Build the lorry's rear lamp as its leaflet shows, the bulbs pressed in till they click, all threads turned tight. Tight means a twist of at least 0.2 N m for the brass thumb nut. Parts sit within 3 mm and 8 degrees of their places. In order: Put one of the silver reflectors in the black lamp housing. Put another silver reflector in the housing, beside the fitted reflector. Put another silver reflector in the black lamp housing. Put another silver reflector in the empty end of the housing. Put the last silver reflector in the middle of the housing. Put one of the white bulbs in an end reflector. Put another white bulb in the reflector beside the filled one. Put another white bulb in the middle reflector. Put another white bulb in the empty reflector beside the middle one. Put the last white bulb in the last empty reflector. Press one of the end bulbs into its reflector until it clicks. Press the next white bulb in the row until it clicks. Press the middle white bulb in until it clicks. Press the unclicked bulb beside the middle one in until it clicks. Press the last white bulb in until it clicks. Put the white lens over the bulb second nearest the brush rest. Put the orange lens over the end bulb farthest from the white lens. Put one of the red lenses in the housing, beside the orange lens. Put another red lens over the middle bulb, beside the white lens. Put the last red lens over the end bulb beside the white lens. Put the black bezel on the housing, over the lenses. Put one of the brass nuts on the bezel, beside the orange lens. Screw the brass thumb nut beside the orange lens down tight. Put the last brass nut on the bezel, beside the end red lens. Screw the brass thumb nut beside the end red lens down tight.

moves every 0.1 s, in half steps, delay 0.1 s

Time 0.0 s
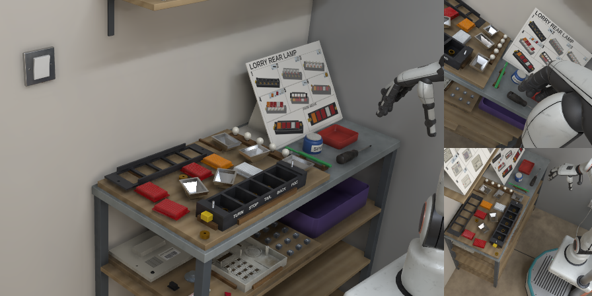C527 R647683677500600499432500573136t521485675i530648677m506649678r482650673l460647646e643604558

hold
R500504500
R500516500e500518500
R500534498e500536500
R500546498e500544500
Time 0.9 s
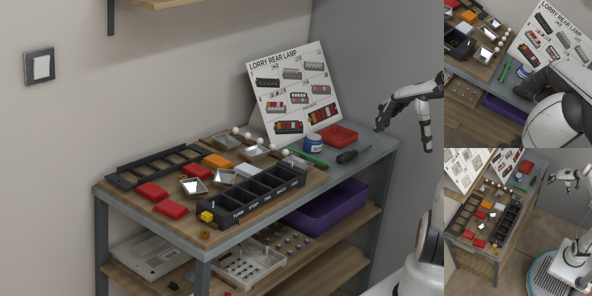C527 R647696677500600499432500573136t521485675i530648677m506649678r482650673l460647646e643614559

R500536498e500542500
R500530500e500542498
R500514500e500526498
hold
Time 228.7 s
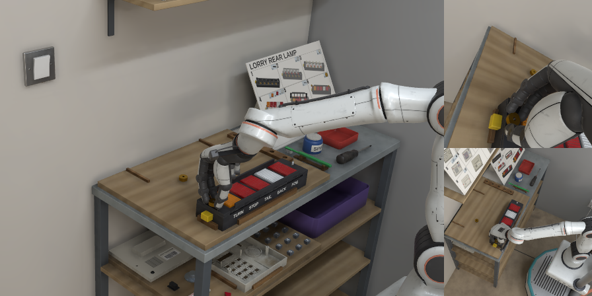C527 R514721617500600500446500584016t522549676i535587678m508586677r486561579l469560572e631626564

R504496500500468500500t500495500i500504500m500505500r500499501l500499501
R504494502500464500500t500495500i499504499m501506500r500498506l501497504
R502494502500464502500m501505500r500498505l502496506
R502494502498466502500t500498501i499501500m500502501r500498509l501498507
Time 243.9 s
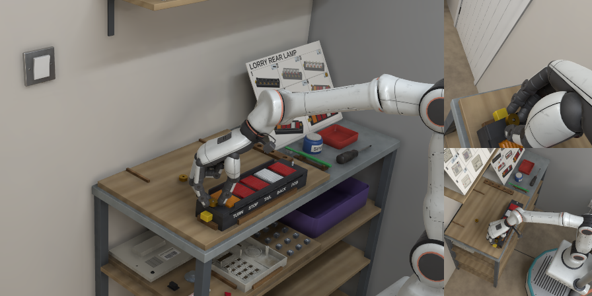C527 R514721618500600500400500503015t521548677i535585679m509583678r486557593l470555584e630626569

Rt503525491i497484495m499488495r500500496
Rt503525491r500500496l501501496
Rr500500496
Rr500501496l501501497
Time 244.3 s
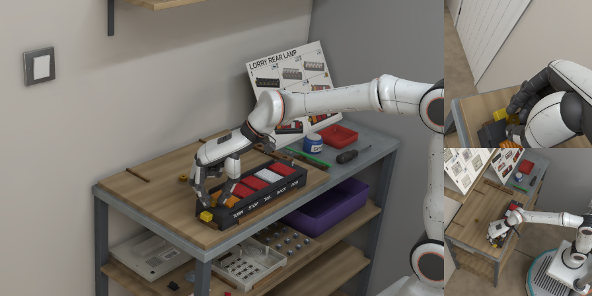C527 R514721618500600500400500503013t521549676i535584679m508582678r486557587l470557579e630626569

Rt503524492r500501496l500501497
hold
R502504500500502498500t503523492i496486495m500489495r500501496l500501497
R502500500500514498500
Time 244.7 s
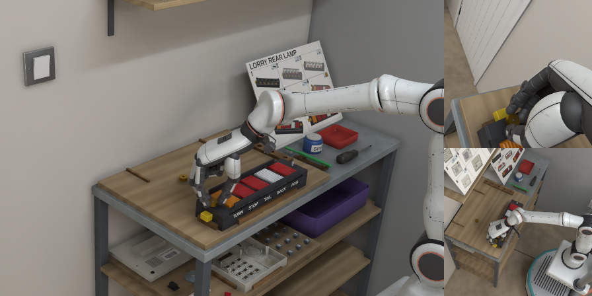C527 R514721618500600500400500503013t520549676i535584679m509582678r486558583l469558575e630626569

R504496500500528500500m500490495r500501497l500501497
R504496500500534500500t504520494i497488496m499491496r499502498l500501498
R504496500500536500500t505517495i498489496m499491496r499502498
R504496500500536500500t507520494i497488496m499489495r499502499
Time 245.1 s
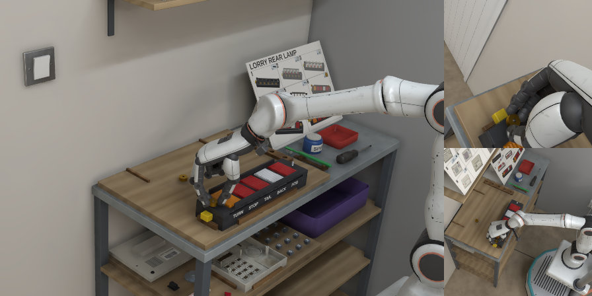C527 R514721618501600499403501523014t517549676i534584679m509584678r486560580l469559572e633626567

R504496500502536500500t509522493i497487496m500487495
R504496500502536500500t510524492m500486494
R504496498500536500500i497486495m499488494
R502496496500536498500t511523493m499491496
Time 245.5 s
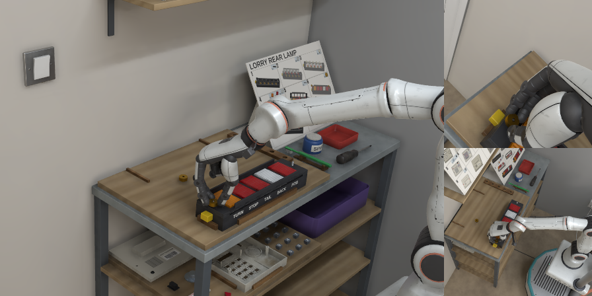C527 R514721618500600499413500548012t516549676i535584679m509582677r485561580l469560572e635625565

R502496496502536498500t511521494
R500496496502536498500t513521494
R500496498502536500500
R500498498500536500500t516520494i496488495m500492496
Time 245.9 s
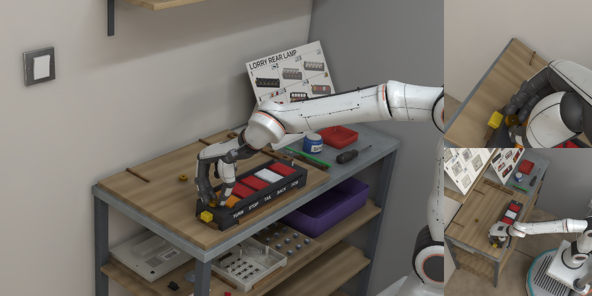C527 R514721618500600499428501570011t514549676i535583679m508581677r485561580l469560572e634625564

R500498496500538498500t517519494i496488496m500493497
R500498498502536498500t514519494i496489496
R502498500502534500500t509521493m500490495
R502498500500522500500
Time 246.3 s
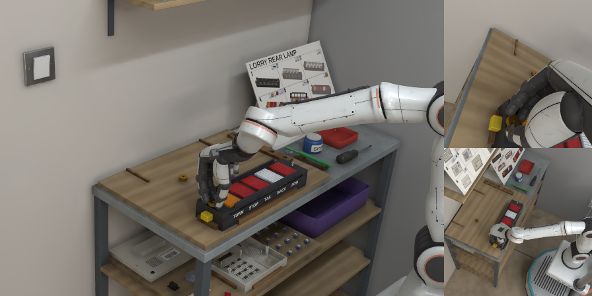C527 R514721617500600500449500586014t520548677i535583678m509584678r485561580l469560572e631626564

R502498500500510498500t511523492i497487495m499487494
Rt512525492
Ri497486495m499486494
Rt512527491i496486495
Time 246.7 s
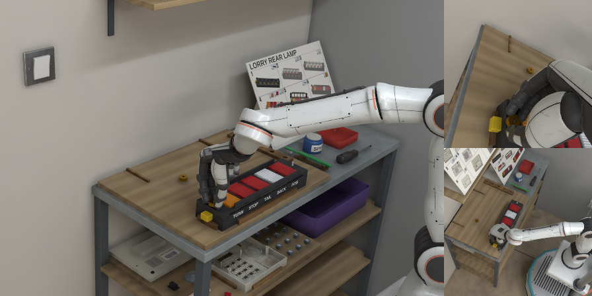C527 R514721617500600500455500589014t519548677i535583678m508584678r485561580l469560572e629626564

hold
R504498500
R504500500
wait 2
R504500500500498500500t507513496i498493497m500493497
R504498502500492500500t500499500i500499500m500499500
R504498502500486500500i500501500m500501500
R504498502500480500500t500499500i500501500m500502500
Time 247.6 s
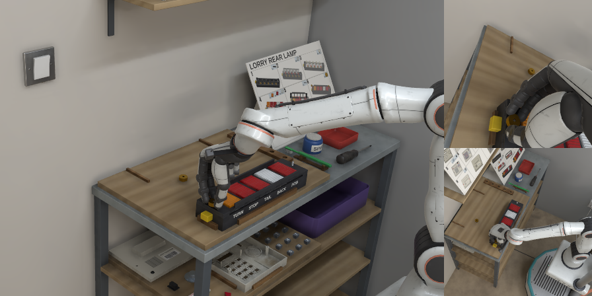C527 R514721617500600500451500587016t518547676i535584679m509585678r485561580l469560572e630626564

R504498500498472500500t501499500i499502500m500502500
R504496500498466500500t500498500i499502500m500503500
R504494502500464502500t501495500i499507499m500506500r500497504l501498504
R504494502500466502500t502496500m500505500r501495505l500498504
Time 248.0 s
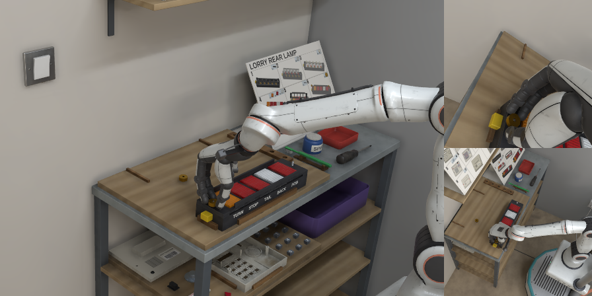C527 R514721617501600500435501576021t519545677i534587679m508588678r485561580l469560572e633625564

R504496504500466500500t502498500i500503500m500502500r500498508l501497508
R502496504498464502500m500499500r500500505l500499505
R502496502498464502500t501500500r500499504l500500504
R502496502500466502500i500499500r500500503l501500502
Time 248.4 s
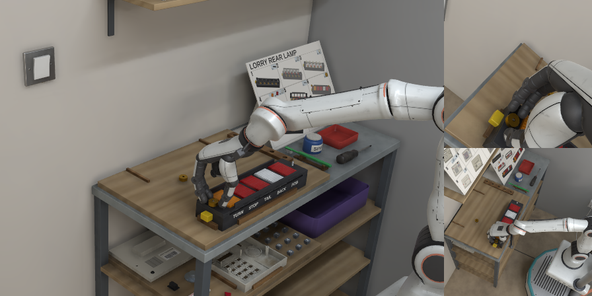C527 R514720618501600500415501553029t521542677i534592678m509591678r486557588l469556580e635625564

R502498504500464502500r500500503l501500502
R502500504498466500500r500500503l501500502
R502500502498466500500r500500503l500500502
R502502502498464502500
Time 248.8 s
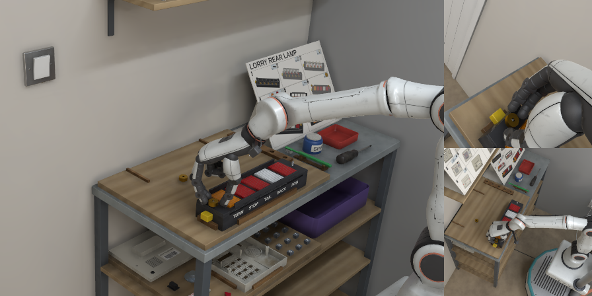C527 R514720618501600500405501531028t521542677i534591678m508591678r486557592l469556583e634625565

R502502502498464502500l501499501
R500502502498468500500l501499501
R500502502498480500500
R502500502
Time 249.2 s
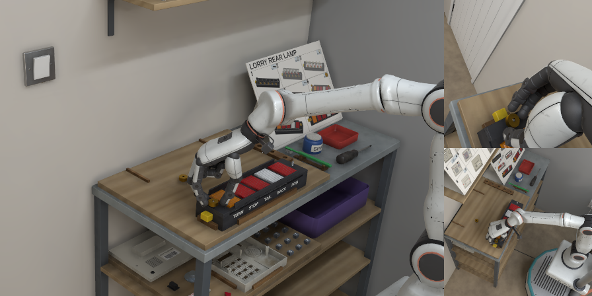C527 R514721618501600500400501505028t522542677i534591678m508591678r486557594l470556584e631626568

Rt498499500
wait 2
Rt498498501
R504502500t497498501
hold
Rt497497500
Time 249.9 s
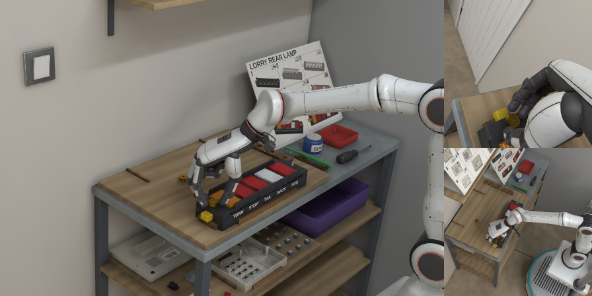C527 R514721618501600499400501502026t522544677i534591678m508591678r486557594l470555585e630626569

Rt497496500
Rt497495500
Rt497497501i500498500m500499500
Rt499504501i500494500m500494500
Rt499509501i500493500m500490500
Rt499505500i499493500m500494500
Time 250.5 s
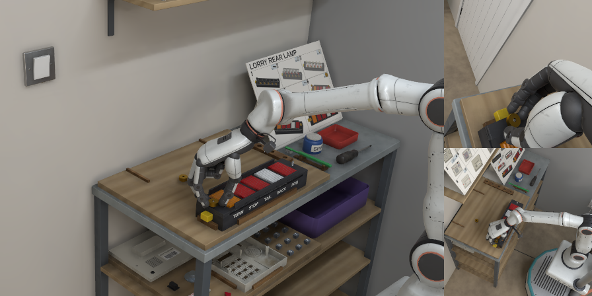C527 R514721618501600499400501502021t522545677i534587679m508587678r486557594l470555585e630626569

Rt500503499i499497499m500498499
Rt501512496i498492497m500494497r500501498l500500498
Rt502522493i498488496m500490495r500500496l501500496
Rt503527490i497485495m500487494r500500496
Rt503529490i497485495m499486494r500500496l501501496
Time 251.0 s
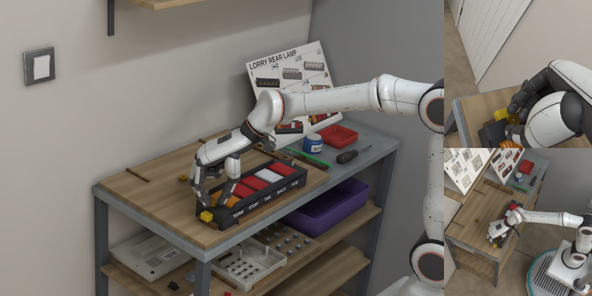C527 R514721618501600499400501502015t521549677i534585679m509584678r486557592l470555583e630626569

Rt503528490r500500496l501501496
Rm499487494r500501496
Rt503527490r500501496l500501497
Rt503526490r500501496l500501497
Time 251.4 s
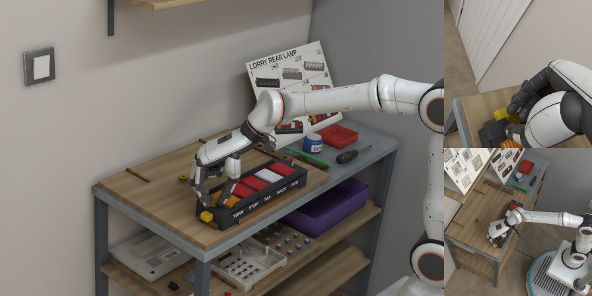C527 R514721618501600499400501502013t521550677i534585678m508584678r486557586l470557577e630626569

hold
R502498502500510500500t503525491m500488495r499501497l500501497
R502498500500526500500
R504496500502534500500t503526490m500487494r499502498l500501498
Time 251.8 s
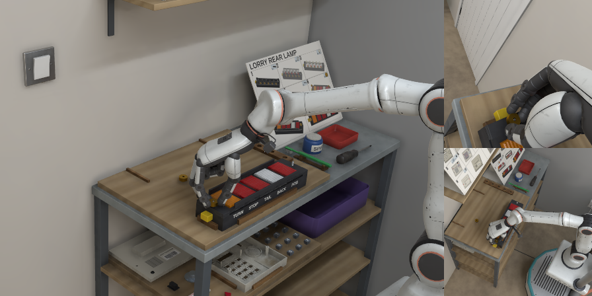C527 R514721618501600499400501508014t520550676i534585678m509584678r486558581l470558574e631626568

R504496500502536500500
R504496500502536500500t506526491r500502499l500501499
R504496502500536500500
R504498502500536500500t510526491i497487495m499484493r500502499
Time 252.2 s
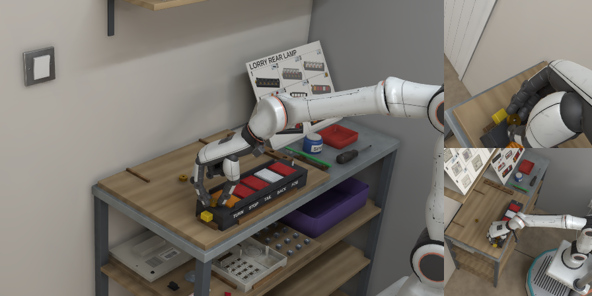C527 R514721617501600499405501531014t516550676i534584678m509586678r486560580l469559572e634625566

R504498500502536500500
R504498500502536500500t513526491m498484493
R502496498500538498500
R502496498500538498500t514526491i497486495m499488494
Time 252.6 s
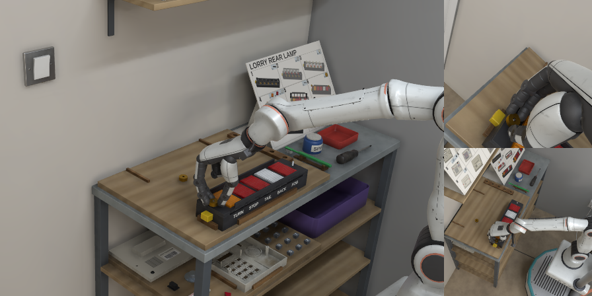C527 R515721618500600499418500558012t516550676i535585678m509583677r486561579l469560572e635625564

R502496498502536498500
R500496496502536498500
R500496498502536498500
R502498500500536500500t509527490i496486495m500486494
